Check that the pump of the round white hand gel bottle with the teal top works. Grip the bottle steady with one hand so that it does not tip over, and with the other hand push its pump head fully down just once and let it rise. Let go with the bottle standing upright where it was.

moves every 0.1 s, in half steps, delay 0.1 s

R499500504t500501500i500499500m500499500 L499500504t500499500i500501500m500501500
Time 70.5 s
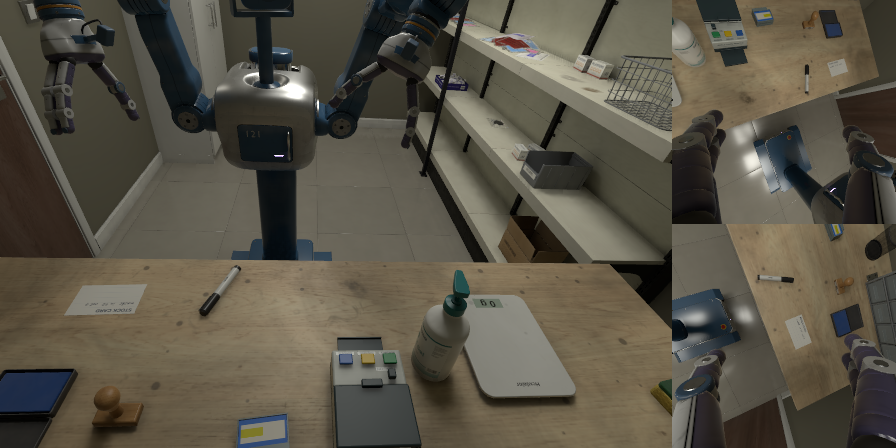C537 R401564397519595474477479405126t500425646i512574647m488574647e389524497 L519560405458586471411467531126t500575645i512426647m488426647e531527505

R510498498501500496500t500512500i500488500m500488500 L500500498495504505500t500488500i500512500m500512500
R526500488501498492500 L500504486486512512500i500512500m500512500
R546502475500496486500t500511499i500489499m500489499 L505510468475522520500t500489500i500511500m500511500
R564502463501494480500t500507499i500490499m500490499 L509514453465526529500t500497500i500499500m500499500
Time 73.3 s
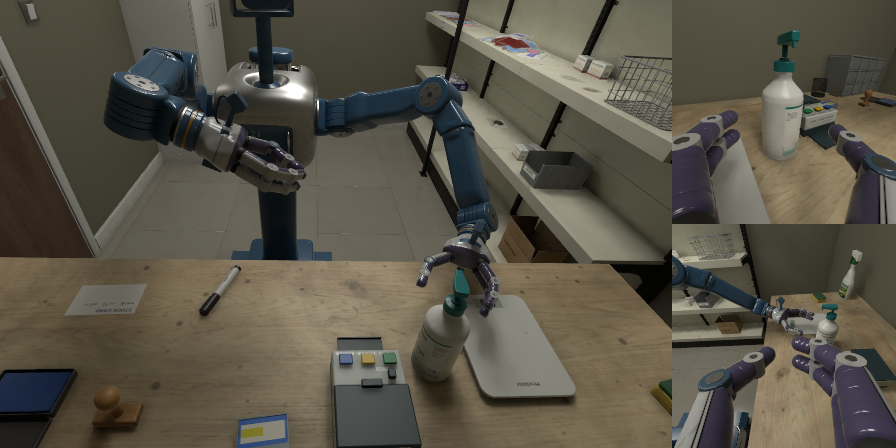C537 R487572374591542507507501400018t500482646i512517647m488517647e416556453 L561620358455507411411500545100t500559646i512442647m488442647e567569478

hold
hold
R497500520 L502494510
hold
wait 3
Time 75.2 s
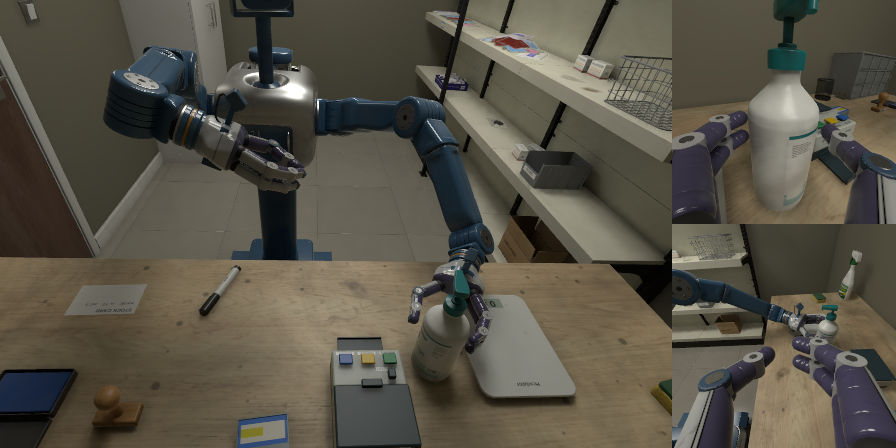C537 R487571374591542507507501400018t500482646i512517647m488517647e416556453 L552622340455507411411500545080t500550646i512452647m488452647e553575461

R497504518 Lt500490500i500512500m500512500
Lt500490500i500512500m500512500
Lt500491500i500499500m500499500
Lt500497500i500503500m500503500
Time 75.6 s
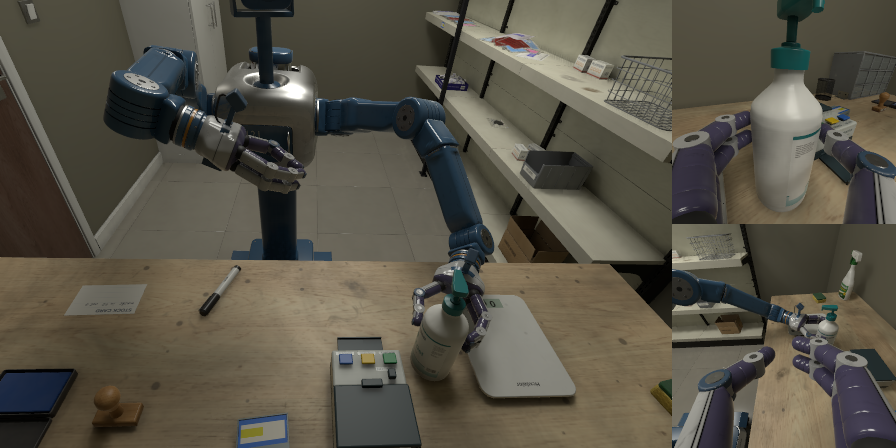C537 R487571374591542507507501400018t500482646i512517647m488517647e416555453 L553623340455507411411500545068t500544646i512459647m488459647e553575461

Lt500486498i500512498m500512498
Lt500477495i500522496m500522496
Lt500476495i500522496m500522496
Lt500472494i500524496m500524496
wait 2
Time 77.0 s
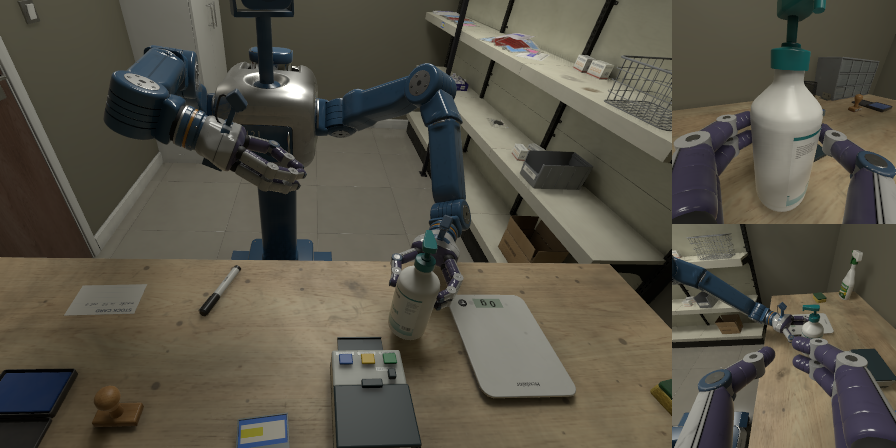C537 R487571374591542507507501400018t500482646i512517647m488517647e416556453 L541616358453506412412500547065t500543646i512460646m488460646e560562475

L408492561500506500500
R497504518 L401496550500506498500
R507512519 L397502537500506500500
R519520519 L397504527500506500500
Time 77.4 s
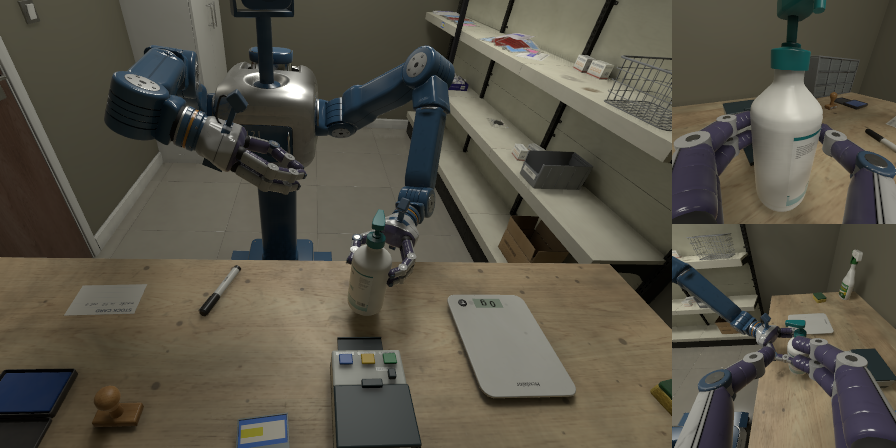C537 R487572374591542507507501400018t500482646i512517647m488517647e416556453 L521616369450507414413500550065t500543646i512460646m488460646e558554481

R534532517 L406512518500506500500
R542544518 L419516512
R537546520 L445520506
R530540519 L465520505
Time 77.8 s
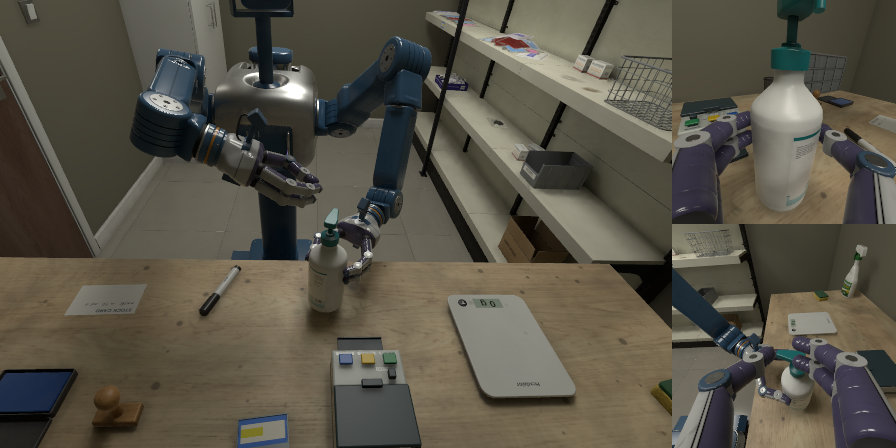C537 R494579375591541507507501400018t500482646i512517647m488517647e420557454 L503619371448507415415500552065t500543646i512460646m488460646e541548472

R518532517 L483514505
R507522517 L495508505
R502512516 L501502504
R500504516
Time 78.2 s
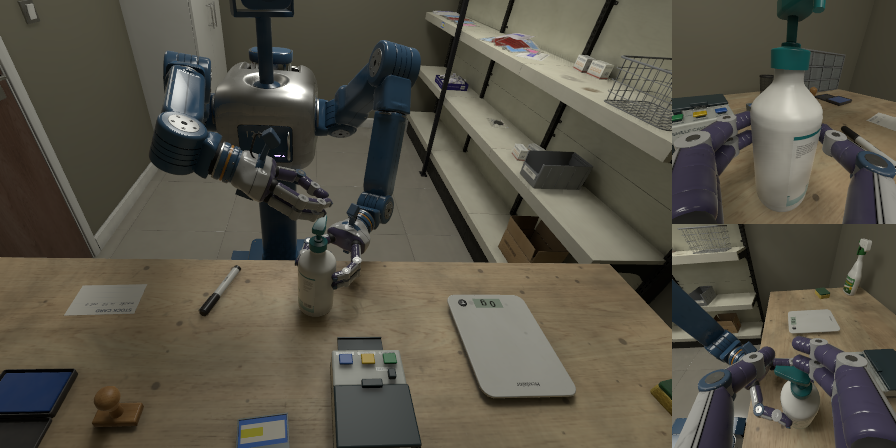C537 R498585375591541507507501400018t500482646i512517647m488517647e422558454 L499622371448507415415500552065t500543646i512460646m488460646e534549468

hold
hold
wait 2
R498508512
R498518512
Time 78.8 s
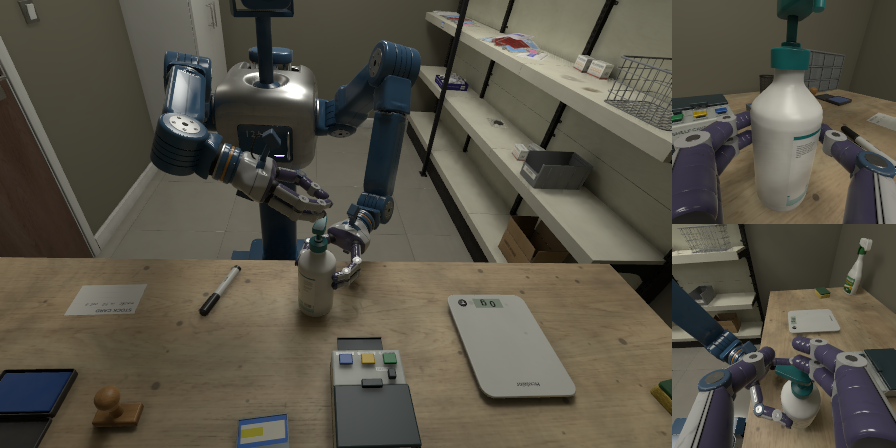C537 R498585375591541506507501400018t500482646i512517647m488517647e423558454 L499622371448507415415500553065t500543646i512460646m488460646e534549468

R498526512
R500526512
R500526512
R500526512
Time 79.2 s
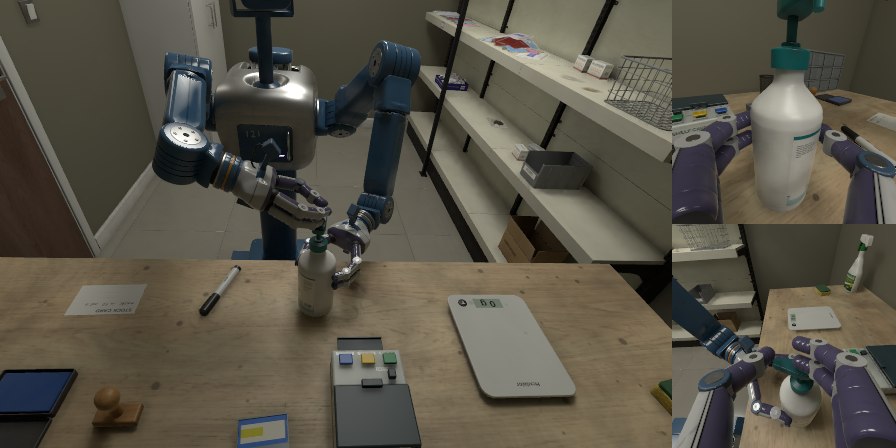C537 R498590375591541506507501400018t500482646i512517647m488517647e423559454 L499623371448507415415500553065t500543646i512460646m488460646e534549468

R500528512500498500500
R500530510
R500528510m500502501
R500528510
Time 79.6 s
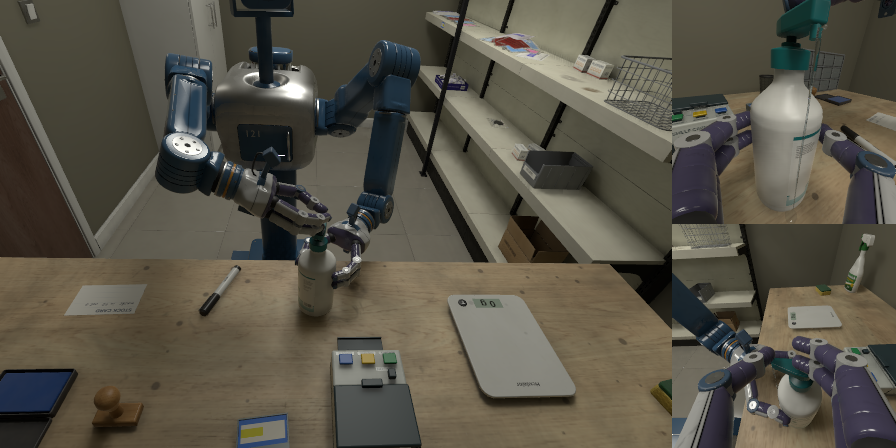C537 R498593375591540506507499400018t500482646i512517647m488516646e423559453 L499622371448507415415500553065t500543646i512460646m488460646e534549467

R500528510
Rm500503502
Rm500504502
hold
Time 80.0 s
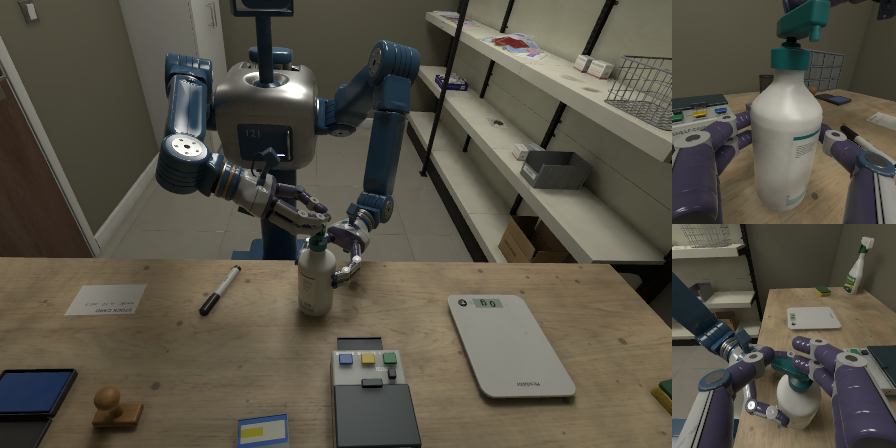C537 R498593375592540506507498400018t500482646i512517647m488516646e423559453 L499622371448507415415500552065t500543646i512460646m488460646e534549467

Rm500504502
hold
R501526508m500504503
R500512510m500505503
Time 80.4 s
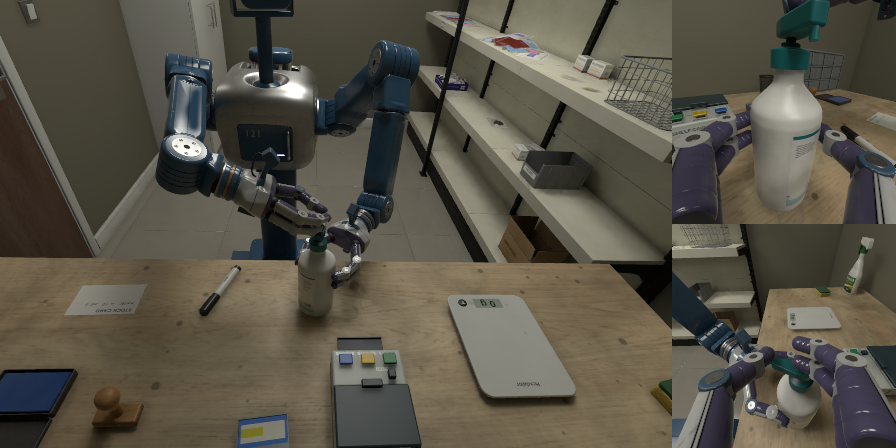C537 R498593375592540506507498400018t500482646i512517647m488517646e423559453 L499622371448507415415500552065t500543646i512460646m488460646e534549467

R500494510
R500472510
R498456512
R482448511
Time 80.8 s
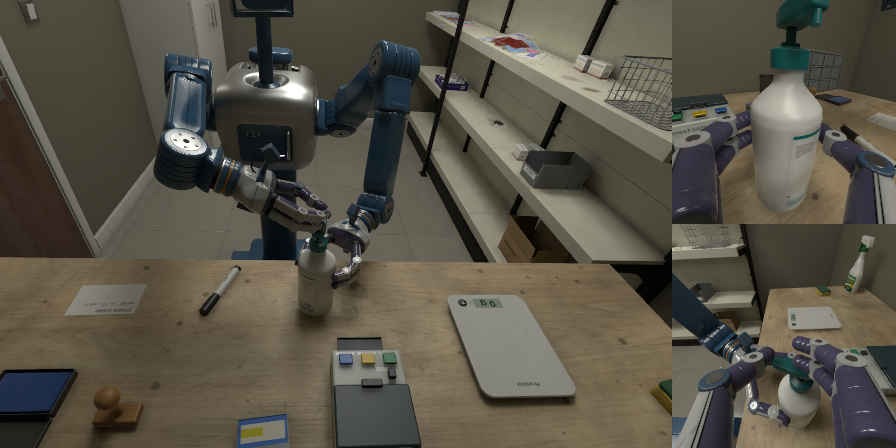C537 R497590375591541506507499400019t500482646i512517647m488517647e423559453 L499623371448507415415500553065t500543646i512460646m488460646e534549468

R458448512m500499499 L504498503
R428452509m500497498 L508488503
R410460508 L516478504
R408472508 L540468504
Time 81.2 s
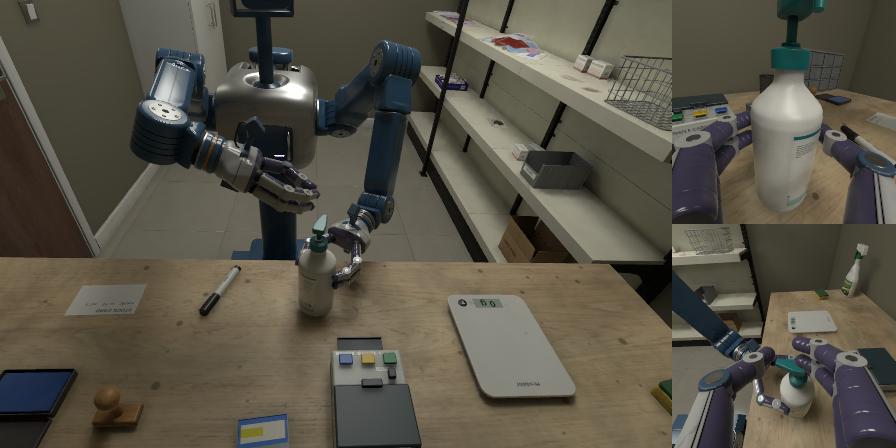C537 R490579374591541507507500400020t500482646i512517647m488519647e418556454 L500622371447507415415500553065t500543646i512460646m488460646e535549468

R415480511 L566466504498498500500
R435488512 L593472498498496500500
R456496511 L609480490500494500500
R478502511 L612488481500494500500
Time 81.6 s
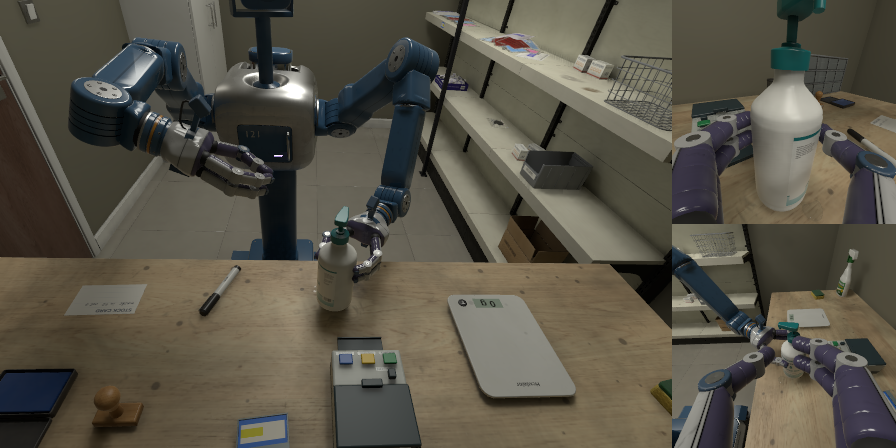C537 R473574373591541507507500400019t500482646i512517647m488518647e409552454 L511617371448507415415500552065t500543646i512460646m488460646e549550476

L610492470500492500500
L602496457500492500500
L595498448500494500500
L585504436500494500500
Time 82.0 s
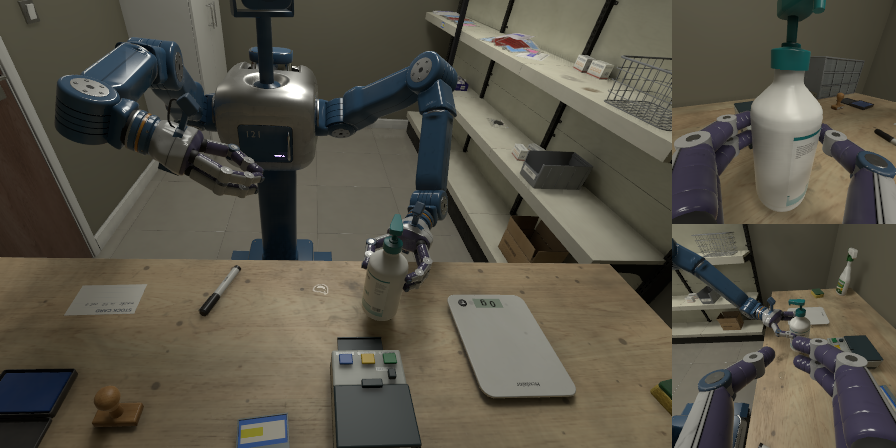C537 R470573373591541507508500400019t500482646i512517647m488518647e407552454 L534616364452507413413500548065t500543646i512460646m488460646e561557480

L574508426500494500500
L554510427500494500500
L534512436
L517514454
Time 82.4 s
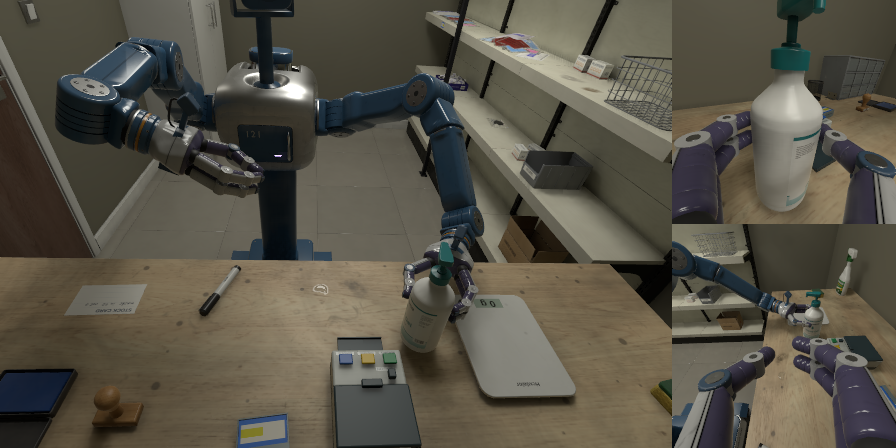C537 R470573372591541507507500400019t500482646i512517647m488518647e407552454 L550618349454507412411500546065t500543646i512460646m488460646e558567469

L506514471
L500510486498498500500
L500506498
L499502506
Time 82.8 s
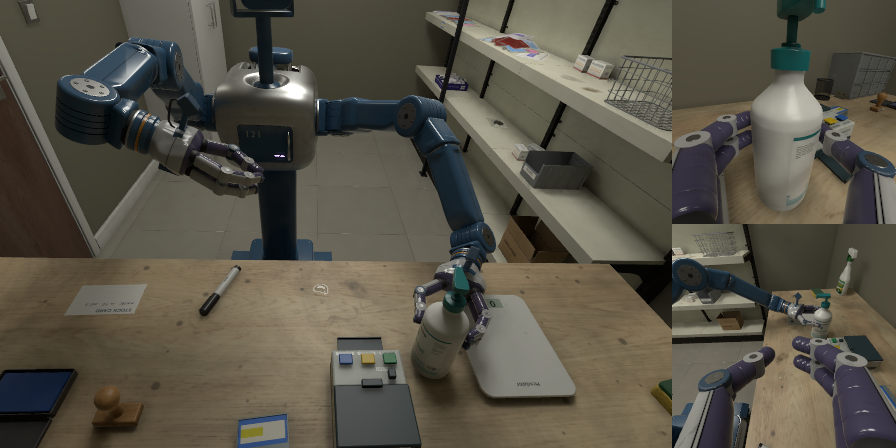C537 R470573373591541507508500400019t500482646i512517647m488518647e407552454 L553622340454507411411500546065t500543646i512460646m488460646e553575461

hold
hold
hold
hold
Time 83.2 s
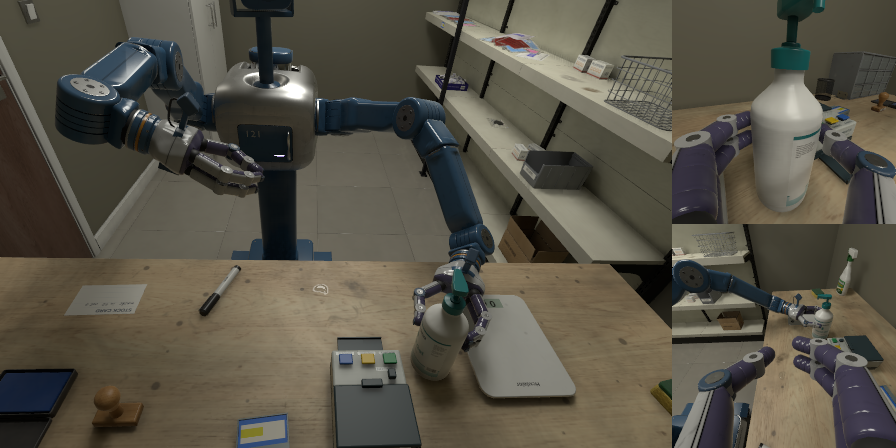C537 R470573373591541507508500400019t500482646i512517647m488518647e407552454 L553622340455507411411500545065t500543646i512460647m488460646e553575461

hold
hold
R500504512
hold
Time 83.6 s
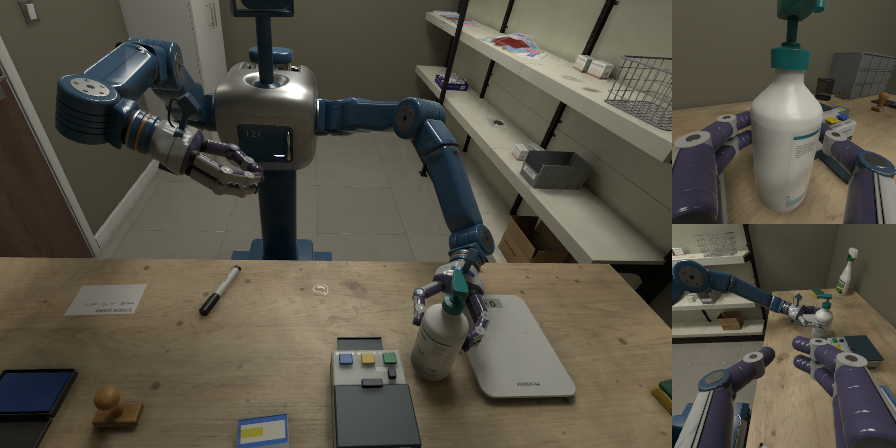C537 R470573373591541507508500400019t500482646i512517647m488518647e407552454 L553623340455507411411500545065t500543646i512460647m488460646e553575461

hold
hold
L501496506
hold
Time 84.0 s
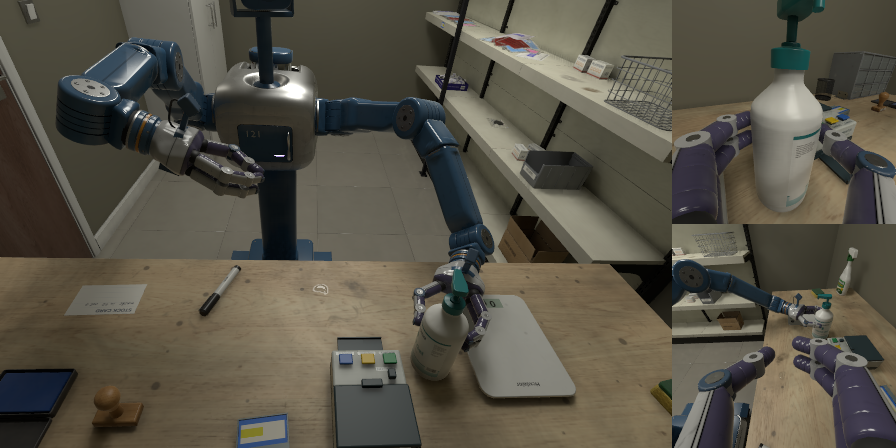C537 R470574373591541507508500400019t500482646i512517647m488518647e407552454 L553623340455507411411500545065t500543646i512460647m488460646e553575461

hold
hold
R498502514
hold
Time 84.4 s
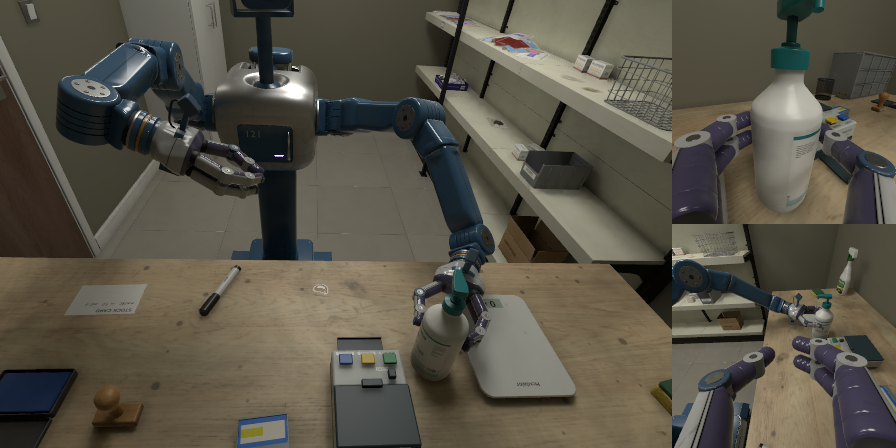C537 R471574373591541507508500400019t500482646i512517647m488518647e407552454 L553622340455507411411500545065t500543646i512460647m488460646e553575461

hold
hold
Lt500480497i500516498m500516498
Lt500494500i500505500m500505500
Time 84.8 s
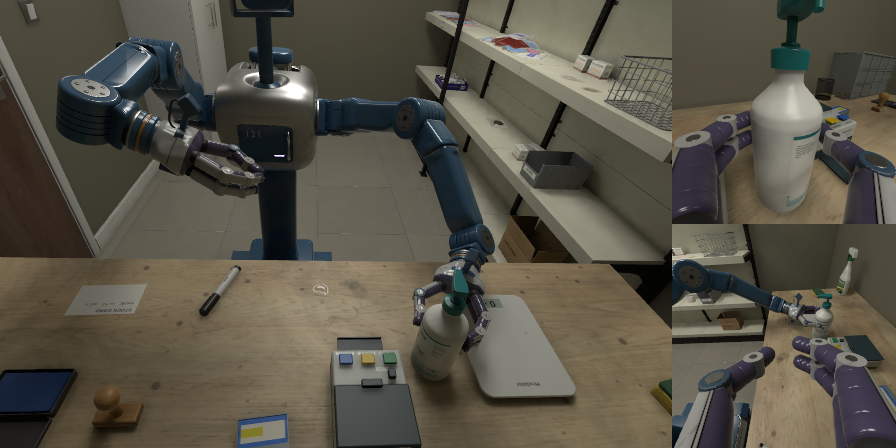C537 R470574373591541507508500400019t500482646i512517647m488518647e407552454 L553622340455507411411500545065t500543646i512460646m488460646e553575461

Lt500501500i500499500m500499500
Lt500503500i500497500m500497500
Lt500505500i500494500m500494500
Lt500506500i500492500m500492500
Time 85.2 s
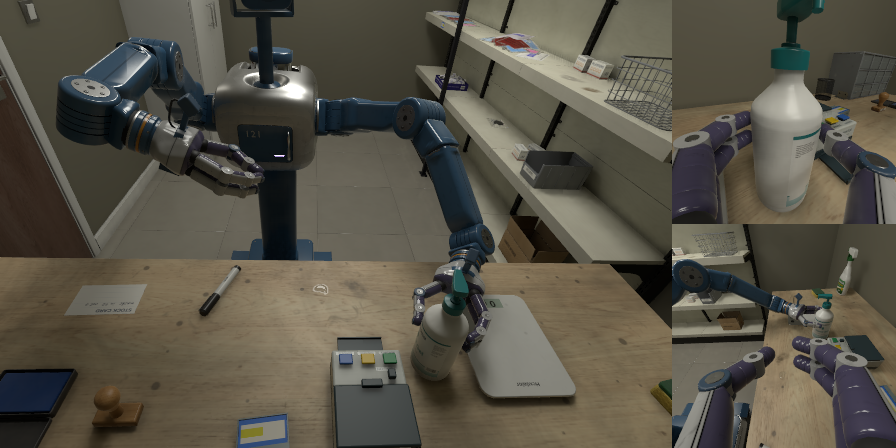C537 R470574373591541507508500400019t500482646i512517647m488518647e407552454 L553622340455507411411500545070t500545646i512458647m488458646e553575461

Lt500504500i500494500m500494500
Lt500501500i500497500m500497500
L502498510t500506500i500494500m500494500
L507500521t500515500i500483500m500483500
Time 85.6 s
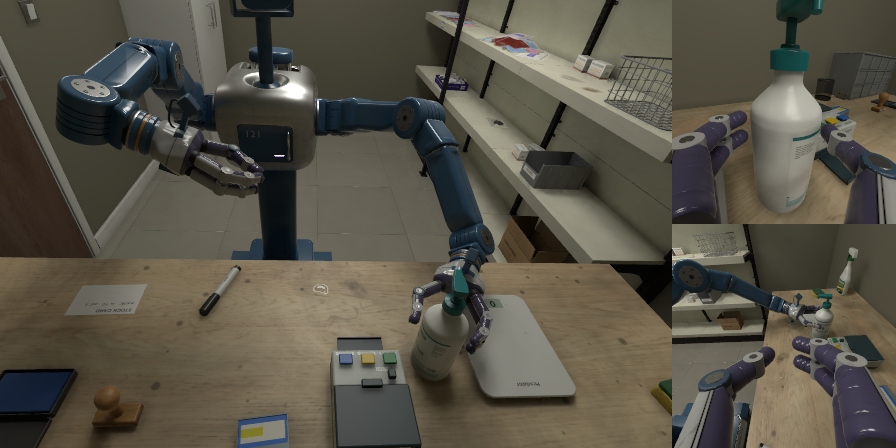C537 R470574373591541507508500400019t500482646i512517647m488518647e407552454 L553622340455507411411500545081t500550646i512452647m488452647e553575461

L517498535t500514500
L528492553t500512500
L538486569t500507499
L543478579
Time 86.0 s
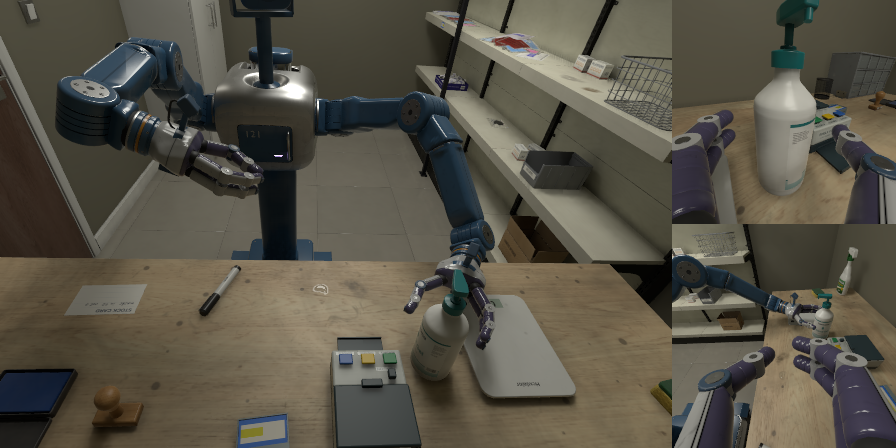C537 R470574373591541507508500400019t500482646i512517647m488518647e407552454 L555622345455507411411500545111t500564646i512436647m488436647e557573465

L546472584t500501500
L543466579t500499500
L538466569
L528470553
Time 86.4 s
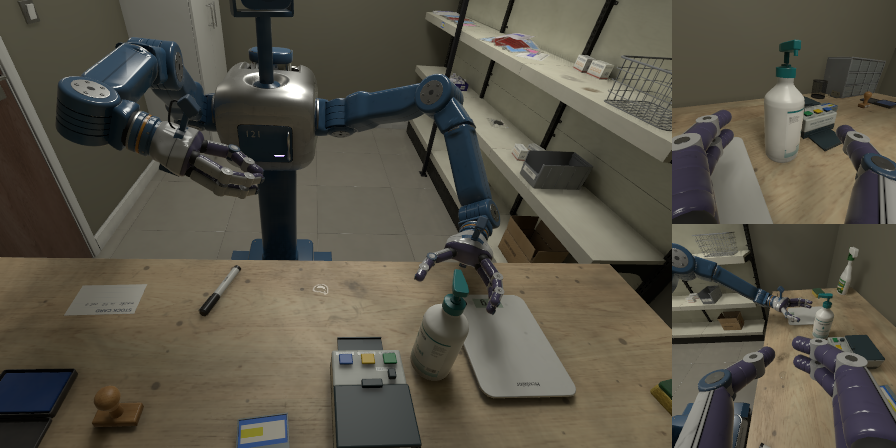C537 R470574373591541507508501400019t500482646i512517647m488518647e407552454 L563617361455506411411500545116t500567645i512435647m488435647e570568482

L521478538
L513486522
hold
L503496509
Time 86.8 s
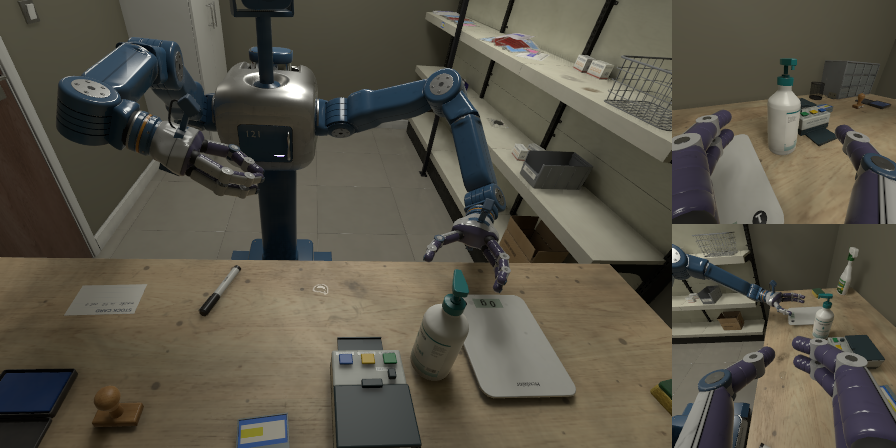C537 R470574373591541507508501400019t500482646i512517647m488518647e407552454 L567613368455506411411500545115t500566645i512435647m488435647e576569492

hold
hold
hold
hold
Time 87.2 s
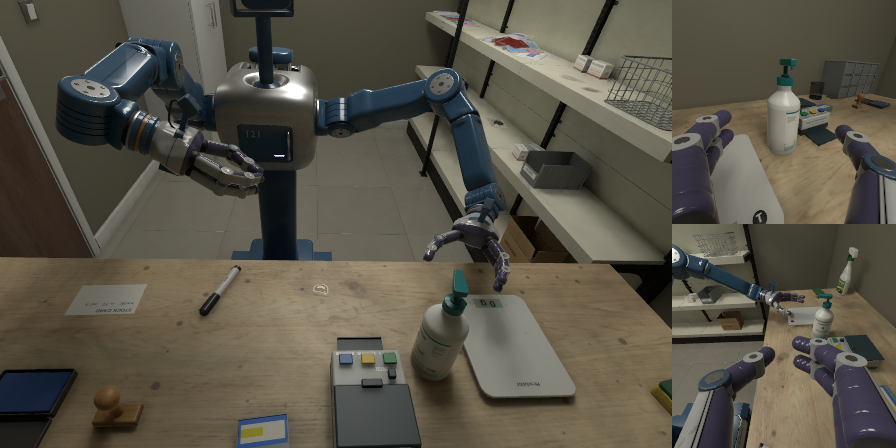C537 R470574373591541507508500400019t500482646i512517647m488518647e407552454 L566613368455507411411500545115t500566645i512435647m488435647e576569493

hold
hold
hold
hold
